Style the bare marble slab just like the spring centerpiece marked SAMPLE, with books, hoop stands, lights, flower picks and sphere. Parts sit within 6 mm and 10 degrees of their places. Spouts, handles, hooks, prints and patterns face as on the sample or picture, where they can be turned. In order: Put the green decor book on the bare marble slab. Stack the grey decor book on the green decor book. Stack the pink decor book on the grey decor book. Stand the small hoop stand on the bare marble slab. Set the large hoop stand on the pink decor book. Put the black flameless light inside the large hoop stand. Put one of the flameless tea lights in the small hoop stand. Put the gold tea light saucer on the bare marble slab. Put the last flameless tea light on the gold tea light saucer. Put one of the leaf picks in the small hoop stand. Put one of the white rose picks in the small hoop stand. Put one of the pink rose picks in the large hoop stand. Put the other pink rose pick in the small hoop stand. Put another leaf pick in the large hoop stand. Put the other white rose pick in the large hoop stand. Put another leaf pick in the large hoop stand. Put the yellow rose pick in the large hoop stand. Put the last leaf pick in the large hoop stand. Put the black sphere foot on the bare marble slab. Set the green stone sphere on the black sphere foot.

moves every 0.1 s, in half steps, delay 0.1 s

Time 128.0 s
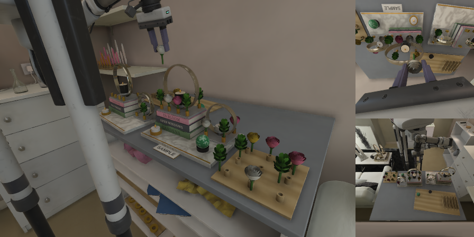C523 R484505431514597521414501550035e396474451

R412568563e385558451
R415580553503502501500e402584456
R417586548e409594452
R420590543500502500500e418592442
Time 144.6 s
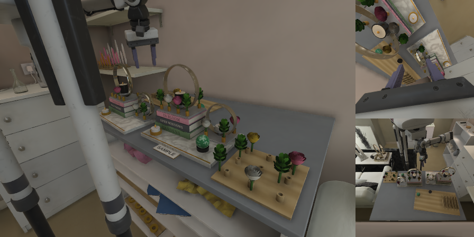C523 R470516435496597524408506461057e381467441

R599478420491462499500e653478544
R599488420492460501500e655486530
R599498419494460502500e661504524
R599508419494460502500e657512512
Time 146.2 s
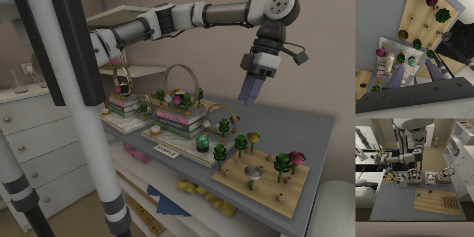C523 R546543372468595496495494400057e490479430

R588564431503464508500e572550411
R587566433503464509500e567558402
R578560439503468509500
R568552446503472508500
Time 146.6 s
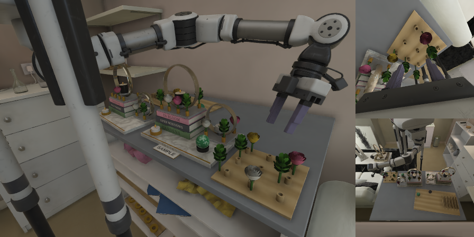C523 R564556357462592490520498402057e506489410

R550540461502480506500
R534528477501486504500
R520514491
hold
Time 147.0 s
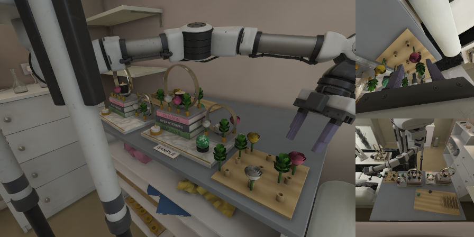C523 R573564349459590486533501406057e514498392

hold
hold
hold
R500500500
R502500499
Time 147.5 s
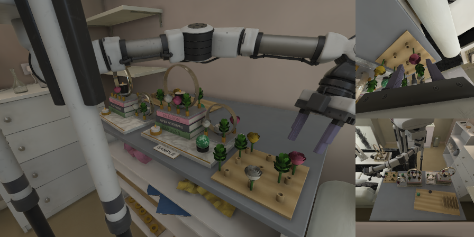C523 R574564349460591486533500406057e514499391

hold
hold
hold
R496514499
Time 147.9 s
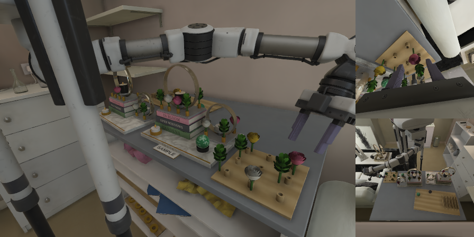C523 R574564349460591486533500406057e514499391

R489526498
R483536495
R485536495500500500475
R485532495
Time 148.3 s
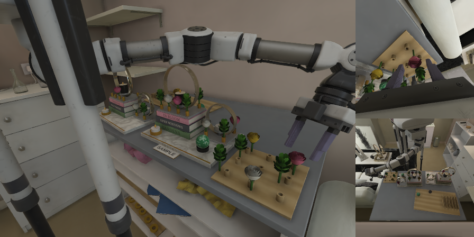C523 R572570348460590486533500406057e514501393

R488528496
R493518498
hold
hold
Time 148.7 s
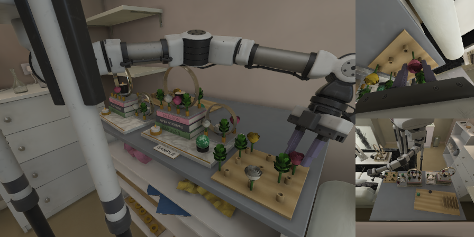C523 R570574348460590486533500406035e513503395

R498484501
R498460501
R501426502500498500500
R496406508500496500500
R480406539500492500500
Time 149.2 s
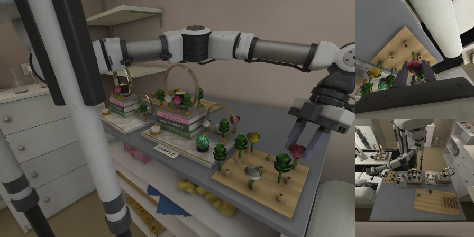C523 R569566348460591486534500406035e513498396

R463420575500492500500
R452436599500490500500
R446450606500492500500
R445458608501492502500
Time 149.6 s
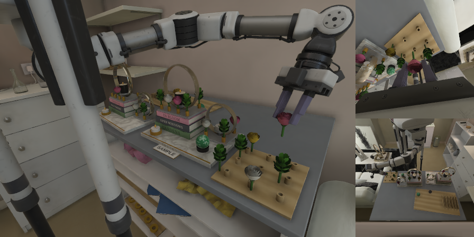C523 R563549361462591484539500408035e505487411

R444462611501492502500
R444464611498492501500
R444466611498492501500
R444468611501492502500e420470562
